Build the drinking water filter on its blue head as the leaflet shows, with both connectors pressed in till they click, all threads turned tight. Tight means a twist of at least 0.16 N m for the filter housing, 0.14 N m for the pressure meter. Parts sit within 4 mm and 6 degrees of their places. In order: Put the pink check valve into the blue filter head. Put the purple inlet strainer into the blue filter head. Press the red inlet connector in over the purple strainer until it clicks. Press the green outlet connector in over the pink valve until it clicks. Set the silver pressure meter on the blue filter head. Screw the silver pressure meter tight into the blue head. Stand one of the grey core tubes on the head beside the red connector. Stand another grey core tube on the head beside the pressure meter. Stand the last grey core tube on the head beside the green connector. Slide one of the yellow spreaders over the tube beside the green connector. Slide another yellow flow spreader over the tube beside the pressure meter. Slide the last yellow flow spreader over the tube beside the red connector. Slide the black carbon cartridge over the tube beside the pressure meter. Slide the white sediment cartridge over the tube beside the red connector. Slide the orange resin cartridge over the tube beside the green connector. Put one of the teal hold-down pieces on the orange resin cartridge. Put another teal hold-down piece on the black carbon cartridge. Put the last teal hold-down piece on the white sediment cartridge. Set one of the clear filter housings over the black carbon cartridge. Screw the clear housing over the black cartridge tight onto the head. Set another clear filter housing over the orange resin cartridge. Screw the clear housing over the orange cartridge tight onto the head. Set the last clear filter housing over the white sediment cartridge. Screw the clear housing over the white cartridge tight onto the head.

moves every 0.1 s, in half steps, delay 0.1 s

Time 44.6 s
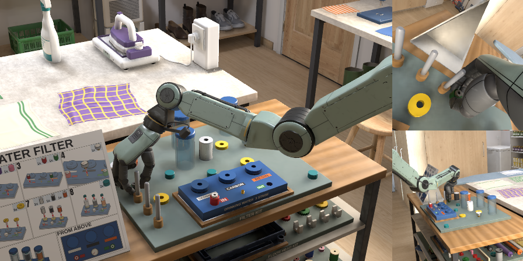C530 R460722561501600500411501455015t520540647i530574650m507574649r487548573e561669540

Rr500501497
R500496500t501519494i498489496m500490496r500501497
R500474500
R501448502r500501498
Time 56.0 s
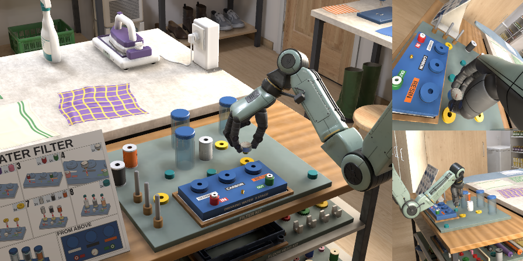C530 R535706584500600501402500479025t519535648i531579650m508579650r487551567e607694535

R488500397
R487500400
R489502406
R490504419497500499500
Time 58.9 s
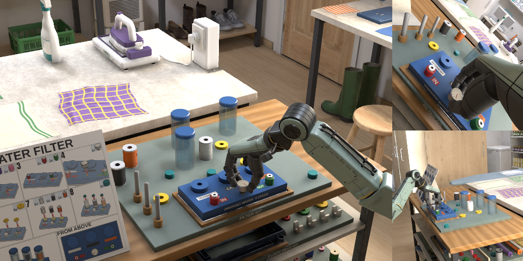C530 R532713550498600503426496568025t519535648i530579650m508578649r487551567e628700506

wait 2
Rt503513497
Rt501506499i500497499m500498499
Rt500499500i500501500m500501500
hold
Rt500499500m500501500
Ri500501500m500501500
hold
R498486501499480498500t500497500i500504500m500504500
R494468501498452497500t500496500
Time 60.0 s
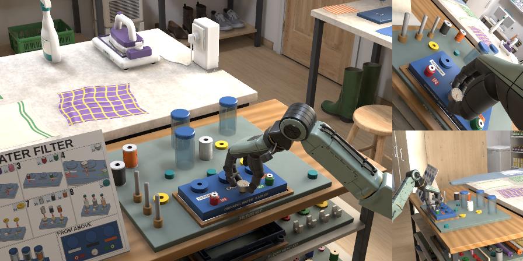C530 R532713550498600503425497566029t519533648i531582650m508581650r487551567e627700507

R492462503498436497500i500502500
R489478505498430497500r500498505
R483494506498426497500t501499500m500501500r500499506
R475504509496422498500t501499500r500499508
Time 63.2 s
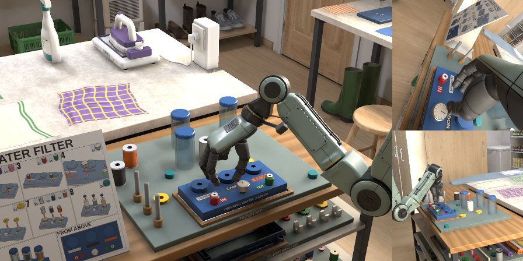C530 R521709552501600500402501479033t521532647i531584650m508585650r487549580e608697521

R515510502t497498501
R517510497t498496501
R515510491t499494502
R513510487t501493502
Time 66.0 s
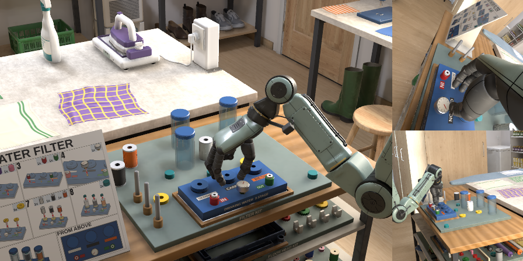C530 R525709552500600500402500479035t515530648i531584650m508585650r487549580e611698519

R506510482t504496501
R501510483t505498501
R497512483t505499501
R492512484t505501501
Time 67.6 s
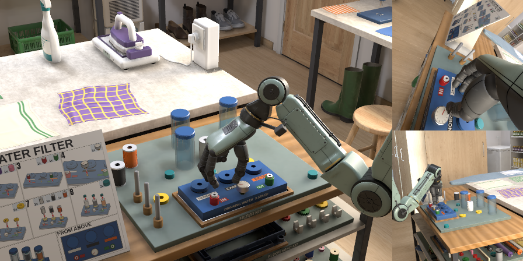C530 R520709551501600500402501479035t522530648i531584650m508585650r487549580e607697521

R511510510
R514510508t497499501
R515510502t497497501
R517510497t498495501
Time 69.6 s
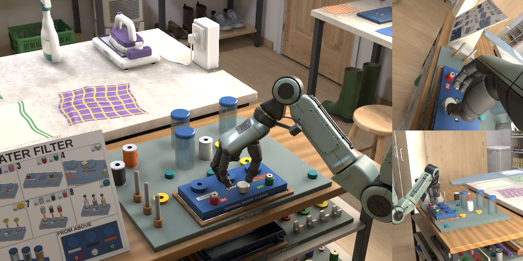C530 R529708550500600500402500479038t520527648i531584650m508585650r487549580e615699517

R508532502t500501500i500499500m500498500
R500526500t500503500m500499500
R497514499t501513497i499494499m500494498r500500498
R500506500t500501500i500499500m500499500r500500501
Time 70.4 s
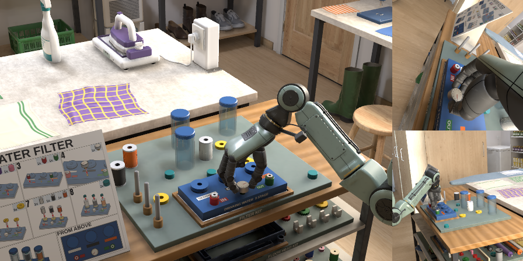C530 R531713551500600500402500479030t520532648i531581650m508581649r487549579e617699515

Ri500494500
Ri500493500m500495500
Rt500502500i500498500m500499500
Rt501514497i499493497m500494497r500500498
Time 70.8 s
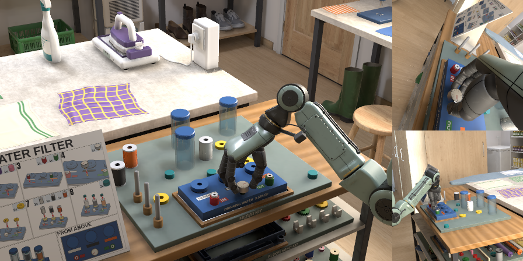C530 R531713550500600500402500479030t520529649i531577651m508577650r487549580e617699515

Rt502526493i498487495m500489495r500500496
Rt503533489i498483494m499485493
Rr500500496
Rt503532489i497482494m499484493r500500497
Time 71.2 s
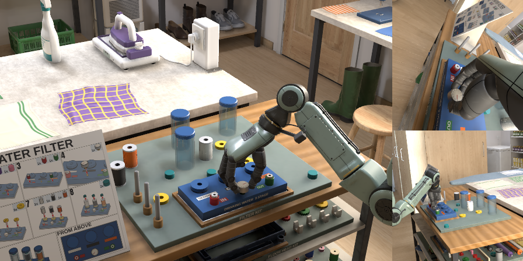C530 R531714550500600500402500479024t520534648i531576650m508576649r487549576e617699515

Rr500500497
Rr500501497
R500500500
R500500500500502500500r500501497
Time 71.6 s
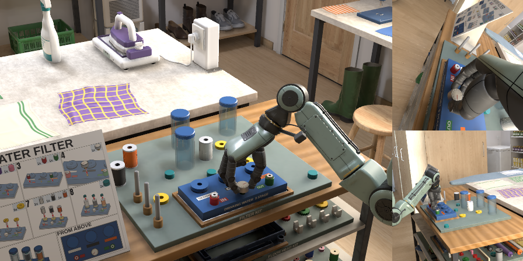C530 R531714550500600500402500479023t519534648i531576650m507576649r487549572e617699515

R500500500500520500500
R500500500500538500500m500485494r500501497
R500498500501546502500
R500500500501548502500
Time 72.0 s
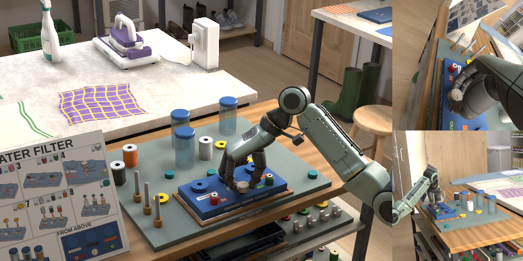C530 R531714550500600500400500498023t518534648i531576650m508576649r487550568e621700511

R500500500500548500500
R500500500500548500500t508532489m499483493r500501499
R501500502502548499500
R501500502502544499500
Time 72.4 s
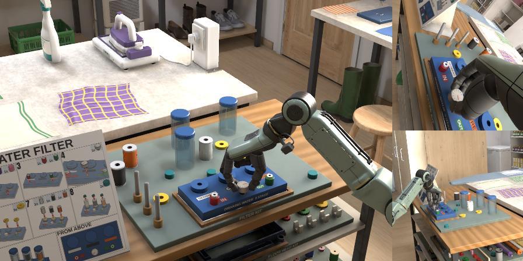C530 R531714550500600500406500534023t515534648i531575650m508577650r487551567e626700508

R501500502501528502500t511532488
hold
hold
Rt513532488
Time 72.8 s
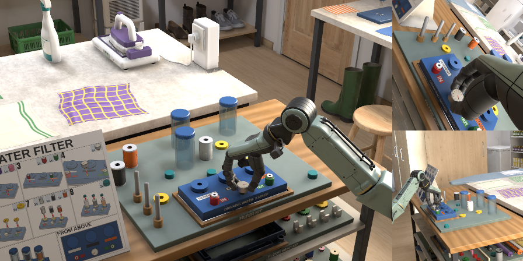C530 R531714550499600500413499549023t514534648i532574649m508577650r487552567e627700507

hold
Rt514532488
hold
Rt513528491i497487496m499485494
Rt505512498i499494499m499493498
R500500500t499500500i499500500m500500501
Rt500499500i500501500m500501500
hold
Rt501500499i500501499m500501499
Rt501499499i500502499m500502499
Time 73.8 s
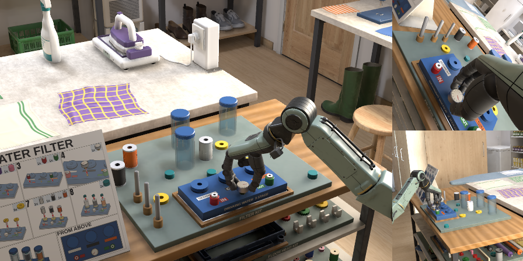C530 R531714550499600500413499549028t514531648i532577650m508579650r487552567e627700507

Rt502495500i499507500m500506500r500499502
Rt504494501i499509500m500507500r500498506
Rt504497501i499506500m500504500r500499507
Rt503500501i499502500r500499507
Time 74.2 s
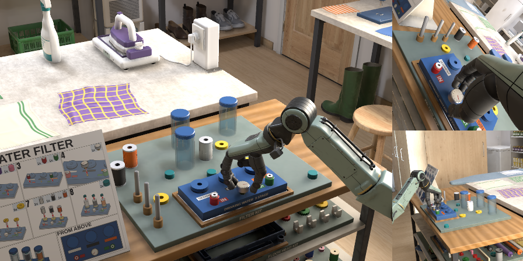C530 R531714550500600500413499549040t518526648i531585649m508585650r487550572e627700507

Rr500499506
Rr500499505
Rr500499503
hold
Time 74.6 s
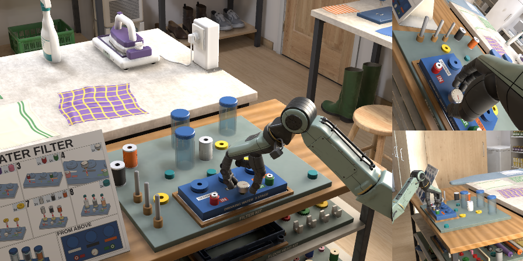C530 R531714550500600500413499549039t519527649i531585650m508585650r487548579e627700507

hold
R500494500e500494500
R500480500e500480500
R500464500e500466500
R500452500e498458501
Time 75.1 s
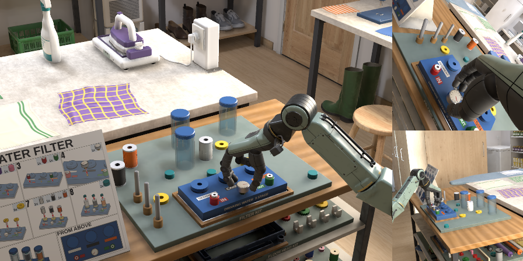C530 R531709550500600500413499549039t519527649i531585650m508585650r487548579e627696507

R500448500e497456502
R500452500e498458501
R500458500e498460501
R500458500e500460500
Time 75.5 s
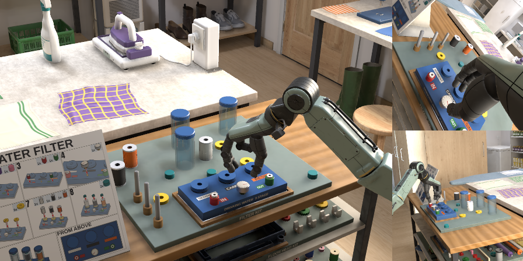C530 R531698550500600500413499549039t519527649i531585650m508585650r487548579e626686507

R500458500e500458500
R500460500e502458499
R500466500e505458497
R500478500e507464496
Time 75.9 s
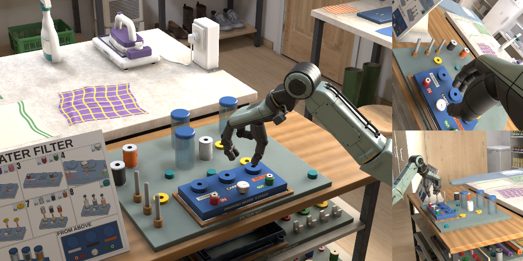C530 R531690550500600500413499549039t519527649i531585650m508585650r487548579e626677507

hold
hold
hold
hold
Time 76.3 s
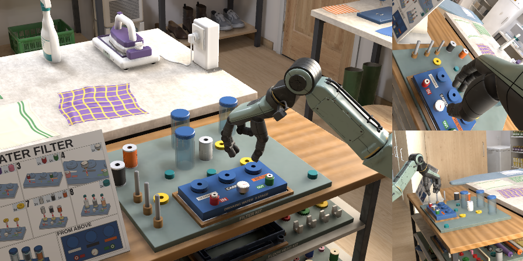C530 R531689550500600500413500549039t519527649i531585650m508585650r487548579e627675507

hold
R480496491500498500500t501503500i500499500m500498500
R455496481500496500500t501506500i500496500m500495500
R431498472500496500500
R414500464500494500500t500505500i500496500m500495500
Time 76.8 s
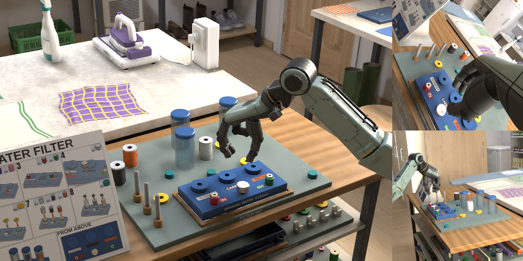C530 R525688547500600500412500548032t520531649i531582650m508582650r487548579e620675509

R405500457500494500500i500496500m500496500
R404500456498494501500t500502500i500496500
R404502458499494503500t500504499i500499500
R404506458501494502500t501514496i499495499m500494498r500500498
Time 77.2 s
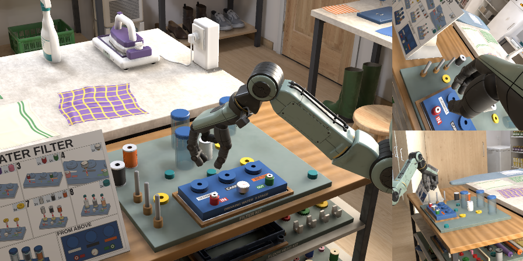C530 R504689538500600500410500543024t520535649i531578650m508577650r487548579e604672512

R405514457500494500500t500501500i500500501m500499500r500500501
R412520460498494501500t500506498i500496499m500496499r500500499
R427528470499496503500t499493502i501501500m500503501r500500501
R446532477499496503500
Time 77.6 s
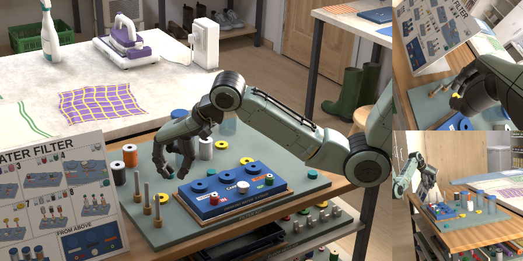C530 R484692529501600500408501540013t520542647i530575649m508574649r487548579e590668511

R471532487i500502501
R492530495
R501518502
hold
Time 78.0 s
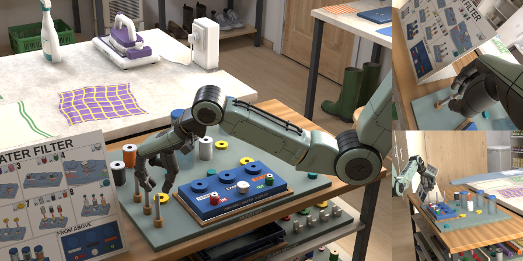C530 R478699526501600500408501538022t519536649i531577650m508577650r487548579e589668511

hold
hold
R498516501
R497530502t500502500i500498500m500499500
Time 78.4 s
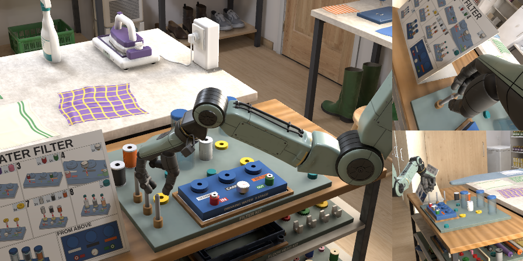C530 R478699527500600500408500538022t519536649i531577650m508577650r487548579e590668511

R498530504t500503500
R499524503t501507498i500497499m500497499r500500498
R500516500t500503500i500497500m500498500r500500501
R502508499t500502500i500496500m500496500r500500501
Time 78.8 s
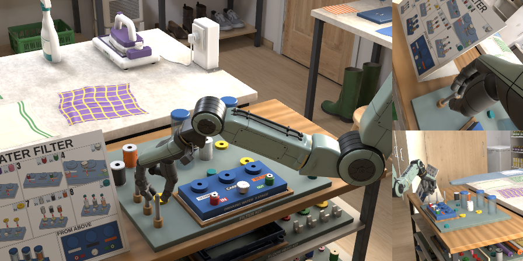C530 R477706527500600500408500538014t520541648i531574650m508575649r487548578e591668511

R500502500m500496501
Ri500499500m500499500
Rt500505499i500498499m500499499r500500498
Rt500501500i500497500m500497500r499500500
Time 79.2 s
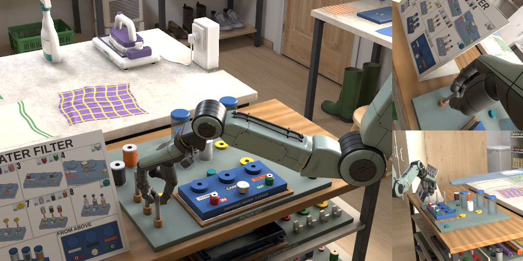C530 R477707527500600500408500538011t520541648i531571650m508572650r487548580e591668511

Rt500503500i500496500m500496500r500500501
Rt500502501m500496501r500500501
Ri500495500m500495500
Rt500498500i500501500m500495500
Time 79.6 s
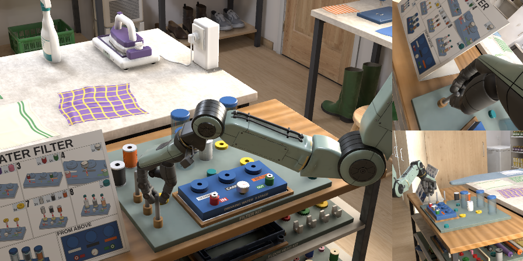C530 R477706527500600500408500538005t519544649i531568650m508568650r487548580e591668511

Rt500503499i500499499m500499499
Rt501508498i499498499m500499499r500500498
Rt501511497i499496499m500499499r500500496
Rt500508498
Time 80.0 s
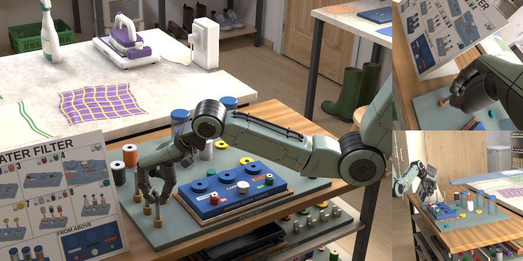C530 R477706527500600500408500538003t520545649i531568650m508566650r487548579e591668511

Rm500497498r500500496
Ri499495498r500500497
Rt501507498r500500497
Rr500501497
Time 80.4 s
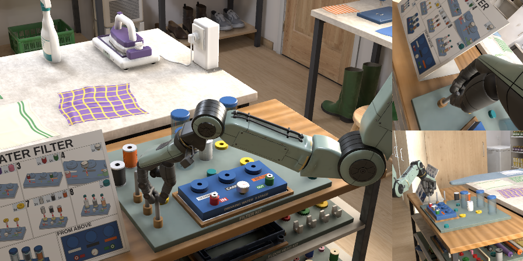C530 R477706527500600500408500538002t519546649i531567650m509566649r487548574e591668511

R500496500t501508498r500501497
R500476500r500501497
R501450502r500501497
R512428512
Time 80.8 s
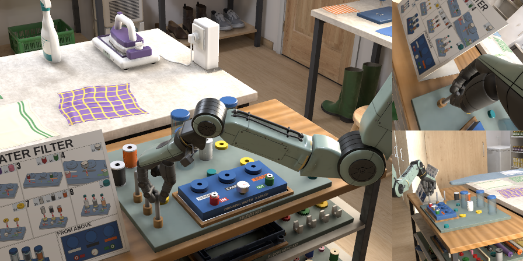C530 R477703527500600500408500538002t519546649i531567650m509566649r487550570e590668511

R526420526t501509497i499495498m499496498r500501498
R546436547i499494498r500502499
R563458567
R572482578t502509497
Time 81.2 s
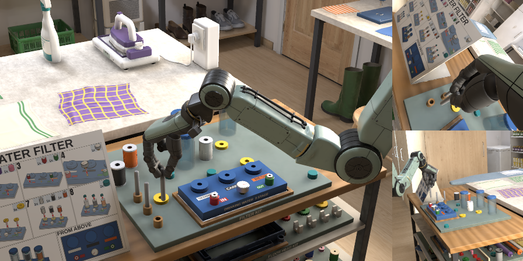C530 R485688535499600500408499538000t519547648i531567650m508565649r486552568e592669514

R572494578m500497499
R563502567
R550502554
R536502539
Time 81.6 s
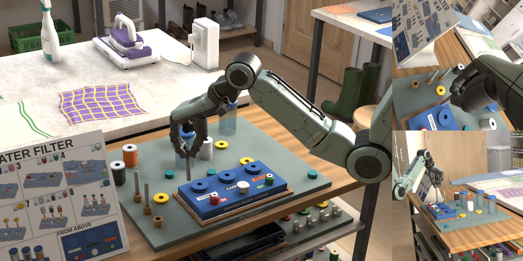C530 R499686550499600499408500538000t519547648i531567650m508565649r486552568e600671517

R523504526
R511502514
R503500505
hold
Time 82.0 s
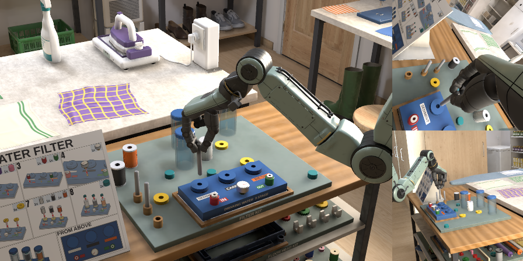C530 R504687555500600500408500538000t519547648i531567650m508565649r486552568e602671518

hold
R504516500501500506500
R507530500500500512500
R506532499
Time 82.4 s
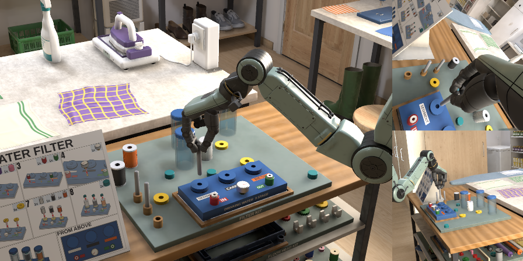C530 R504689555497600500408497538000t519547648i531567650m508565649r486552568e606672516

R502528499i498493498m500498500
R500524500
R500520500
R500518500t502505499i499494498m500499500
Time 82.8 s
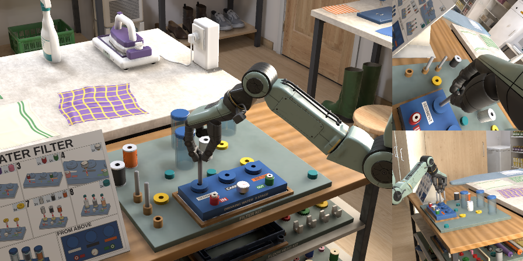C530 R504695555495600500408495538000t519547648i531567650m508565650r486552568e609673515

R502522499t502506498i499493497m500499499
R502522499i498493497m500498499
Rt501508497i498496498m500497498
R502508499
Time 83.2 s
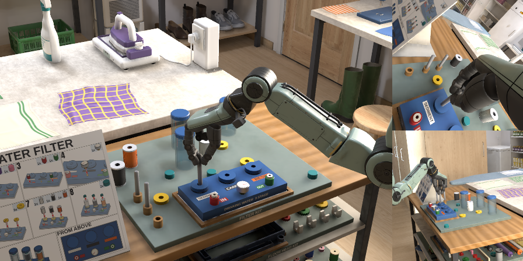C530 R504697555494600500408495538000t520548648i531565649m508565649r486552568e609673515

Ri499496499
R503504501
R503492501
R502476499
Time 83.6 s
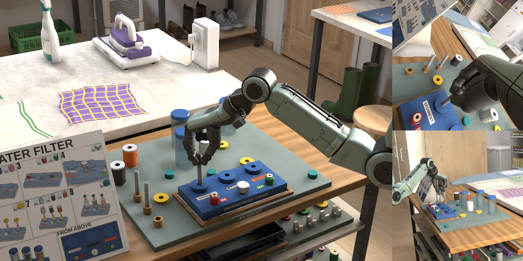C530 R504697555494600500408495538000t520548648i531567650m508565649r486552568e609673515

R500462500
R500458500
R500466500
R500476500
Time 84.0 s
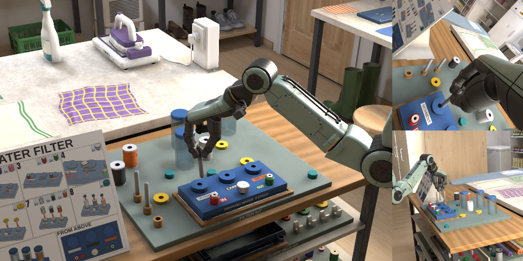C530 R504689555494600500408495538000t520548648i531567650m508565649r486552568e606672516

hold
R498496501
hold
hold
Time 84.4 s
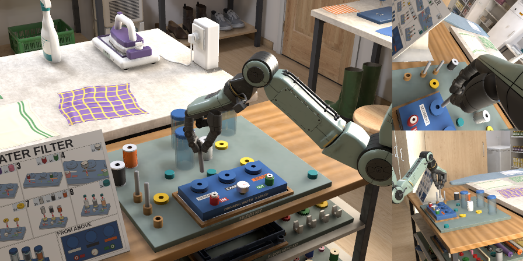C530 R504687555495600500408495538000t520548648i531567650m508565649r486552568e605672517

R502508499496500505500
R502518499493500507500
R500530500
R500538500
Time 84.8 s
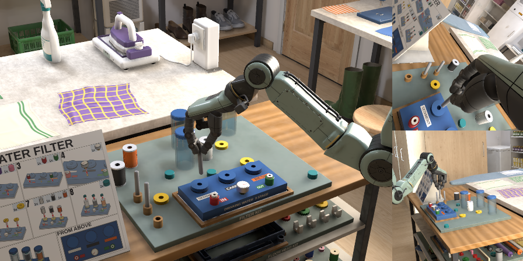C530 R504690555492600497408494538000t520548648i531567650m508565649r486552568e608673516

R500534500
R500522500
R500518500
R502518499
